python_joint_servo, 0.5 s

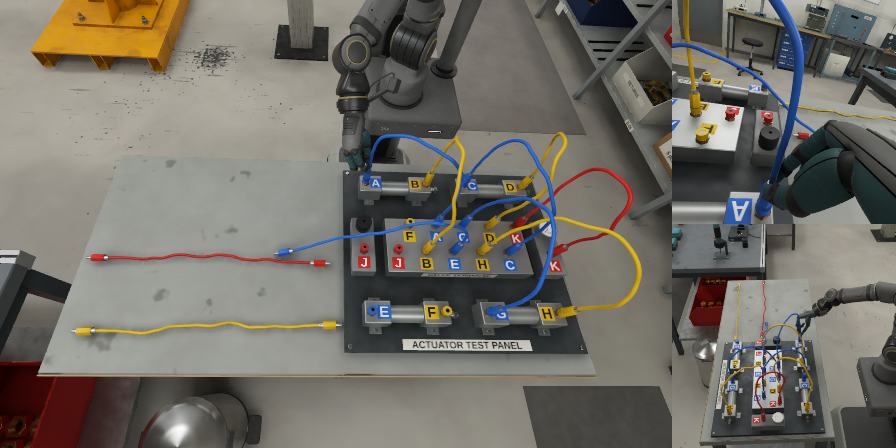R joints 32 -1 -3 120 55 37 -37, 461 -132 933, 21 45 -87, 90 -44 0, 0, tips 13 31 104, 14 46 106, 5 37 61. Torso joints 430. Base. Camera 876 -219 1482, -45 4 -89, -2 100 5
arm.servo_j([0.555, -0.015, -0.051, 2.101, 0.956, 0.639, -0.651])
arm.gripper.move(0.000)
arm.move_thumb(0.013, 0.031, 0.104)
arm.move_index(0.014, 0.046, 0.106)
arm.move_middle(0.005, 0.037, 0.061)
torso.move(0.430)
base.move(0.000, 0.000, 0.000)

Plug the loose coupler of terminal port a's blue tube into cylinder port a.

arm.servo_j([0.553, -0.003, -0.050, 2.105, 0.973, 0.628, -0.671])
arm.move_thumb(0.015, 0.051, 0.095)
arm.move_index(0.018, 0.024, 0.095)
arm.move_middle(0.005, 0.037, 0.057)
